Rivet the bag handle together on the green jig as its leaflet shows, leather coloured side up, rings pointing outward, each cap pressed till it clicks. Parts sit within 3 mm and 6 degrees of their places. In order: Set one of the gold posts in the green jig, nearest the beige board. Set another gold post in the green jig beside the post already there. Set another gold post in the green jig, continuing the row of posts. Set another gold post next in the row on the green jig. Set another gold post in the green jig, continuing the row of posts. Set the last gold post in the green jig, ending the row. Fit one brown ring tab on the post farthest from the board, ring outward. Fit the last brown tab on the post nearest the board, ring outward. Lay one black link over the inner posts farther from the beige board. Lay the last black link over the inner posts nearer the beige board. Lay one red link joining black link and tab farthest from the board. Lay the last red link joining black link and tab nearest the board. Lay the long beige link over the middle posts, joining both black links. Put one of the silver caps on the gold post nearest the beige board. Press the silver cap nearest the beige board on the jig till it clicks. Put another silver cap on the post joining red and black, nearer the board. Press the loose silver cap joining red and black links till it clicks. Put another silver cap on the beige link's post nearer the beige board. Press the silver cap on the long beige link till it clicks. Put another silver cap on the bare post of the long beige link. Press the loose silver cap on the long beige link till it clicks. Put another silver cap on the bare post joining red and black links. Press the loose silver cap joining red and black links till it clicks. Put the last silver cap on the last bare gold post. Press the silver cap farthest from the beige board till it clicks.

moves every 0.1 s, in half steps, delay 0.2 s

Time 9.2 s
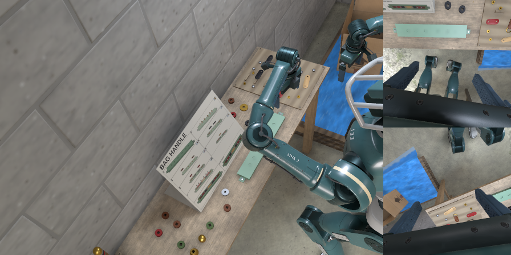C554 R603815515500600500429500429110e677749511 L535801481500600500570500571110e503764416

hold
R500494500 L500494500
R500480500e500482500 L500480500e500482500
R500464500e500464500 L500464500e500464500
R500454500e500456500 L500454500e500456500
R500454500e500456498 L500452500e502456500
R500458500e500458498 L500458500e500458500
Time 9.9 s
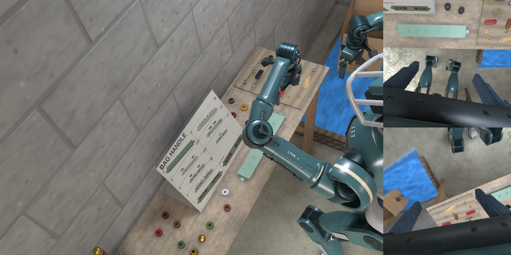C554 R603808515500600500429500429110e677743511 L535794481500600500570500571110e503758416

R500468500e500462502 L500468500e498462500
R500484500e500476504 L500486500e496478500
R500498500
hold
hold
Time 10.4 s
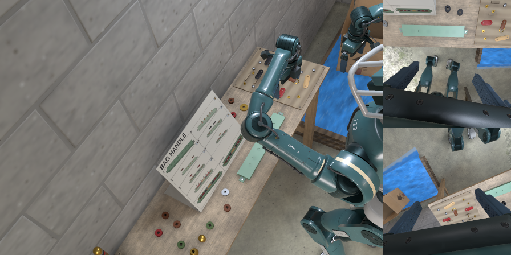C554 R603801515500600500429500429110e677735511 L535787481500600500570500571110e503750416

hold
L497500488
L493504473
L485510450
L477514431
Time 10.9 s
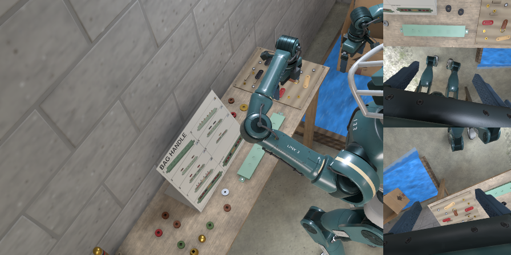C554 R603801515500600500429500429110e677735511 L534788478500600500570500571110e501751413

L472516415
L469518405
L468518400e469518403
L468518400e476520399
L469518403e484524400
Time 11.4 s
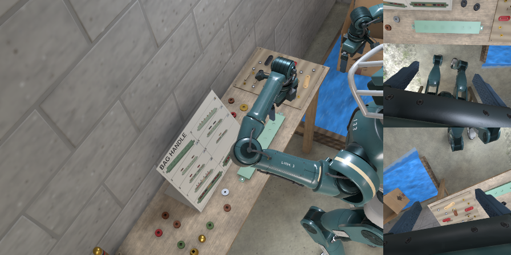C554 R603801515500600500429500429110e677735511 L527792455500600501570499571110e491756391

L470520401
L469518403
L468518400
L468520400
L469520403
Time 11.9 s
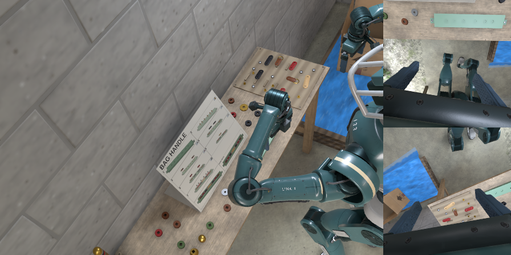C554 R603801515500600500429500429110e677735511 L519797431500600501570499571110e489762368

L469518403
L469518405
L471516411
L475514423
L481510444
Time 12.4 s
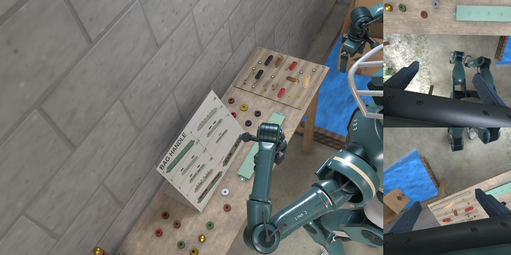C554 R603801515500600500429500429110e677735511 L511802404500600501570499571110e497774338

L487508465
L493504485
hold
hold
hold
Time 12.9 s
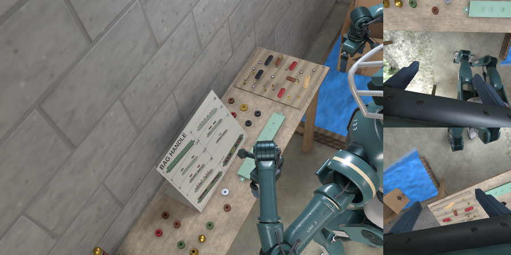C554 R603801515500600500429500429110e677735511 L507805393500600500570500571110e507780325

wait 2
R502498504500504500500
R507496513500510502500
R512494519500516504500
R516494526501522506500
R521494530501530508500
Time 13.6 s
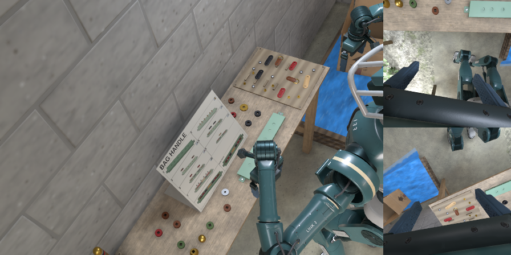C554 R604801516499600500426500433110e680737511 L507805393500600500570500571110e507780325

R527494537499536510500
R528496539497540510500
R530500541495542510500
R532504539493546511500
R530512539489548513500
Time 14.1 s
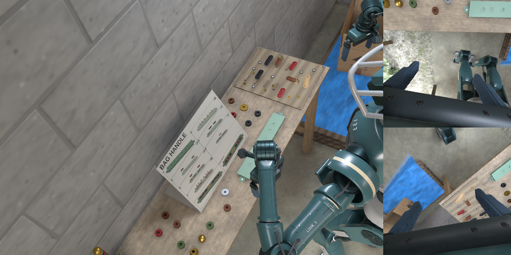C554 R611799526491600500409492460110e691747510 L507805393500600500570500571110e507780325

R527518537487548511500
R521524532485546509500e521566508
R511530527483544508500e515580515
R500536524481542508500e504584520
R488540519480540504500e489578527
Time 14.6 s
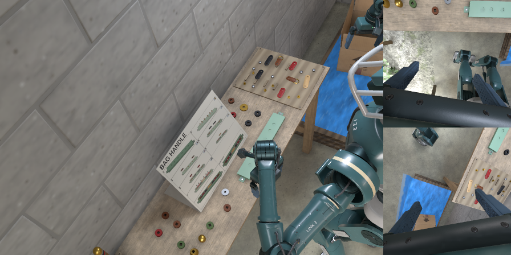C554 R618803535481598496402481501110e698762511 L507805393500600500570500571110e507780325

R477540514478536500500e477574532
R465540509480532498500e464570535 Le500500500
R455536504482528494500e454562538 Le500504500
R448528499485524492500e442550541
R442522496489520489500e440536538
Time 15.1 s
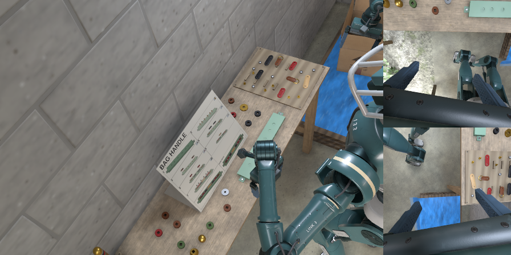C554 R612815539474595484411483542110e691786521 L507805393500600500570500571110e507780325

R440518494493518487500e432522538
R440510492497516486500e428512535
R442504492502514484500e429506531
R444500493506514484500e429498527
R450496493510512485500e438488522
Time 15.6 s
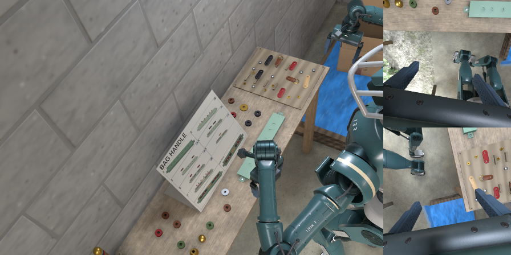C554 R596820538483597481419497558110e672792531 L507805393500600500570500571110e507781325

R456492494512512485500e440482518
R462490494513510487500e444476515
R466490497513508489500e457478510
R474488499511508491500e465482507
R480490500509508493500e471482505
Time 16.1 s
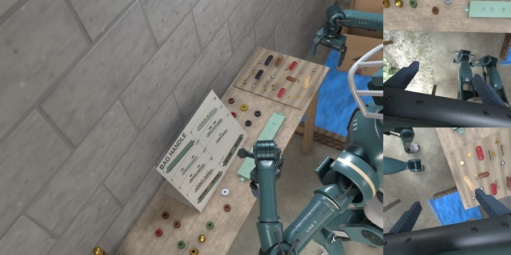C554 R583818536495600493426501567110e656787536 L507805393500600500570500571110e507780325

R486494501509506495500e478484504
R490494499 L500498500
hold
R500500500500500500500
hold
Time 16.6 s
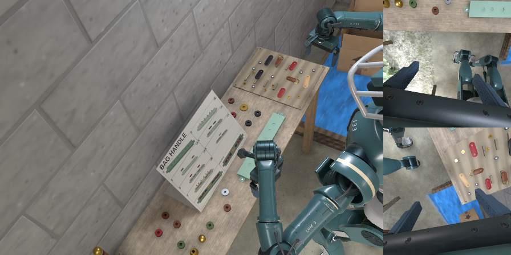C554 R579816536500600500429500570110e651784537 L507804393500600500570500571110e506781325

R500500500
hold
B504500502
B514498510
B529497520
B542496528
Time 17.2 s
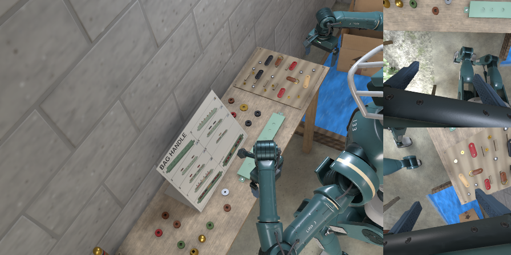C554 R576816537500600500428500570110e648784539 L506804393500600500569500572110e506781326

B552495534
B558494539
B557494539
B552495535
B542496528
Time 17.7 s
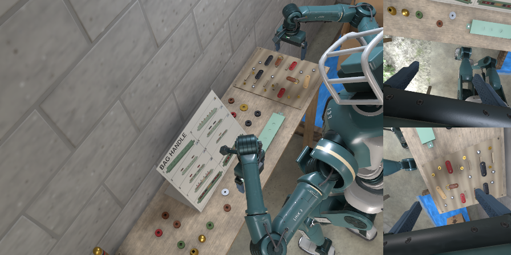C554 R545816551500600500421500561110e621784558 L492804400500600500560500580110e501781332

B530497521
B516499511
hold
hold
hold
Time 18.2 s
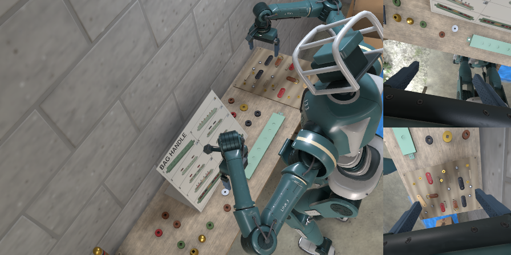C554 R522816559500600499416501554110e593784574 L481805404500600500554500584110e495781337

hold
hold
hold
R502502498
R507510495e510494503
R513524489e520494504
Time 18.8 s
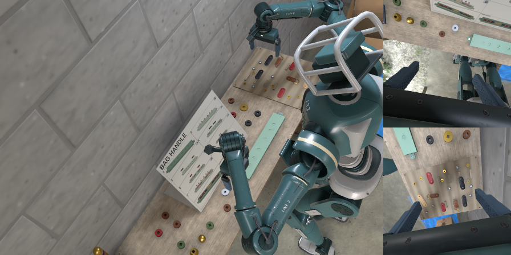C554 R523816558500600500416500554110e593784574 L482804404500600500554500584110e496781337

R524544480e532502503
R537562469e540518502
R546576462
R548584460500500500460
R550586461500500500460
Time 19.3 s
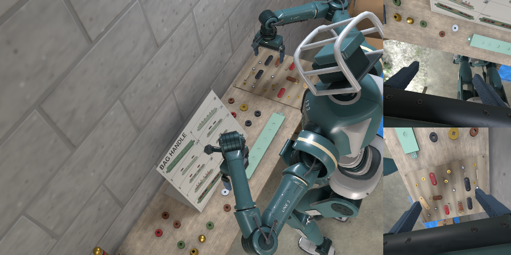C554 R530827553500600500416500554110e602786574 L482804404500600500554500584110e495781337

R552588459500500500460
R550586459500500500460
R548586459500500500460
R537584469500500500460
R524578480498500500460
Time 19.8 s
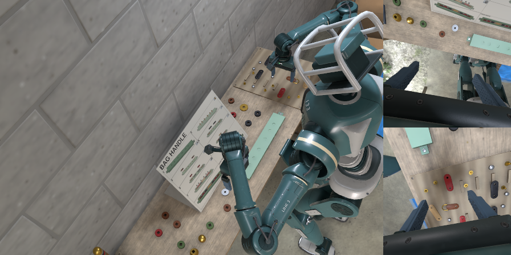C554 R544851542500600500416500554072e613794573 L482804404500600500554500584110e496781337

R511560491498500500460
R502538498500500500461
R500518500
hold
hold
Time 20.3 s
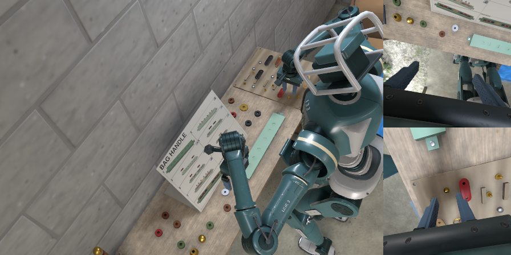C554 R548867538500600500416500554027e614798572 L482804404500600500554500584110e496781337

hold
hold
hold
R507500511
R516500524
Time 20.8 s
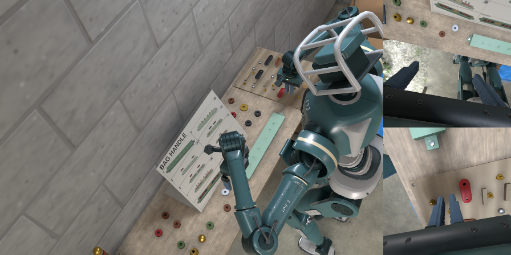C554 R548867538500600500416500554011e614798572 L482804404500600500554500584110e496781337

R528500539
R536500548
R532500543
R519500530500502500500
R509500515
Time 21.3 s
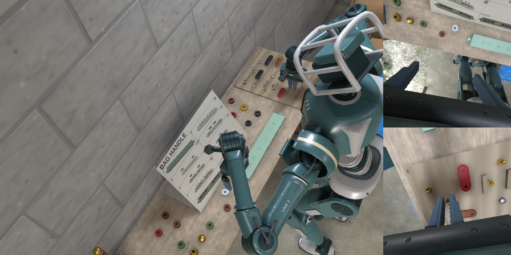C554 R555867547500600500416500554011e625794570 L482804404500600500554500584110e496781337

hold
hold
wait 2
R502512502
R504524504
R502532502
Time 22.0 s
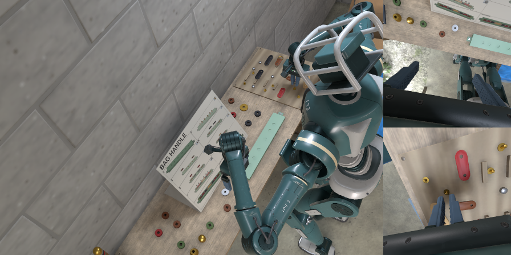C554 R557867549500600500416500555011e627793570 L482804404500600500554500584110e496781337

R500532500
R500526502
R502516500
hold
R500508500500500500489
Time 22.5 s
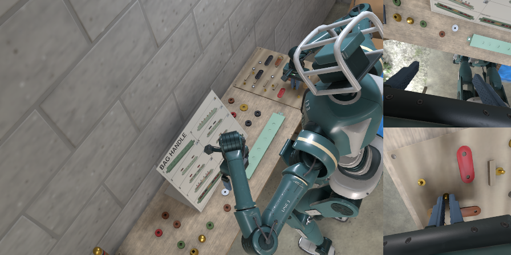C554 R557875550500600500416500555011e625795570 L482804404500600500554500584110e496781337

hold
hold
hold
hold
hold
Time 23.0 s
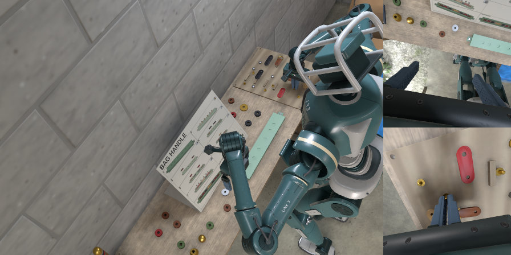C554 R557875550500600500416500555004e626795570 L482805404500600500554500584110e496781337

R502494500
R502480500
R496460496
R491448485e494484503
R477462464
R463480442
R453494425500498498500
